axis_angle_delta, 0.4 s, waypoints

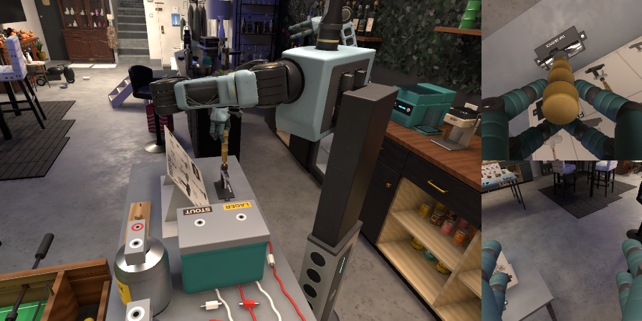R 434 -398 638, 82 44 -35, 45 -89 -7, 112, tips 19 -66 131, 19 66 131, -19 66 131, -19 -66 131. L 405 87 263, 0 0 -100, -47 88 0, 20, tips 19 17 130, 19 -19 131, -19 -4 126, -19 6 127. Base. Camera -352 790 735, 59 -65 -49, -72 -69 4

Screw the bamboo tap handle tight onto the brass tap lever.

right position: -0.1 -0.1 0.0; rotation: -0.02 -1.00 -0.08 0.1
left position: -0.2 -2.0 0.0; rotation: 0.00 0.00 -1.00 62.3; gripper: 0.5; thumb: 0.0 -2.1 -1.0; index: 0.0 3.4 -1.8; middle: 0.0 1.8 -1.2; ring: 0.0 -1.8 -1.1
base: 0.0 0.0 0.0
